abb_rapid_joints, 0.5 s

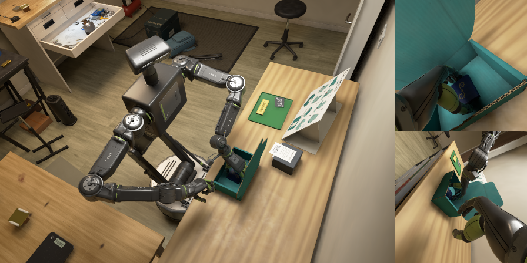R joints 75 88 -88 117 -57 31 95, 436 -289 989, 52 10 -85, 14 97 20, 41, tips 15 19 125, 24 75 126, 6 76 125, -10 40 67, -21 40 60. L joints 88 2 -113 90 48 -66 98, 487 -91 881, 0 0 -100, -99 13 0, 76, tips 16 -1 125, 21 -92 126, 4 -93 125, -13 -93 122, -27 -92 108. Torso joints 452. Base. Camera 751 -705 2138, -36 49 -79, 87 47 -11
T_ROB_R: MoveAbsJ [75.1,87.8,-88.1,116.8,-56.8,31.0,95.0], vmax, fine, tool0;
T_ROB_R: g_MoveTo 41.3;
T_ROB_R: Set_thumb [14.8,18.8,124.8];
T_ROB_R: Set_index [23.8,74.7,125.6];
T_ROB_R: Set_middle [6.2,75.6,125.1];
T_ROB_R: Set_ring [-9.7,40.4,66.7];
T_ROB_R: Set_little [-20.9,39.5,59.6];
T_ROB_L: MoveAbsJ [88.1,1.6,-112.9,89.6,47.6,-66.4,98.0], vmax, fine, tool0;
T_ROB_L: g_MoveTo 76.1;
T_ROB_L: Set_thumb [15.6,-1.4,124.5];
T_ROB_L: Set_index [20.6,-92.3,125.6];
T_ROB_L: Set_middle [4.1,-92.7,125.2];
T_ROB_L: Set_ring [-13.0,-93.3,121.6];
T_ROB_L: Set_little [-27.1,-92.3,108.1];
Set_torso [451.8];
Set_base [0.0,0.0,0.0];

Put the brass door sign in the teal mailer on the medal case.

T_ROB_R: MoveAbsJ [75.4,87.9,-87.9,116.9,-57.0,31.3,95.4], vmax, fine, tool0;
T_ROB_R: g_MoveTo 41.4;
T_ROB_R: Set_index [23.7,74.6,125.6];
T_ROB_R: Set_middle [6.1,75.8,125.9];
T_ROB_R: Set_ring [-9.7,40.5,66.5];
T_ROB_R: Set_little [-20.7,39.5,59.6];
T_ROB_L: MoveAbsJ [96.8,4.2,-106.9,94.7,57.0,-70.5,93.3], vmax, fine, tool0;
T_ROB_L: g_MoveTo 76.2;
T_ROB_L: Set_thumb [14.6,-1.4,124.5];
T_ROB_L: Set_index [20.6,-92.1,125.6];
T_ROB_L: Set_middle [4.2,-93.2,125.2];
T_ROB_L: Set_ring [-12.9,-93.6,121.6];
T_ROB_L: Set_little [-27.4,-94.2,107.9];
Set_torso [449.3];
Set_base [0.1,0.0,0.0];
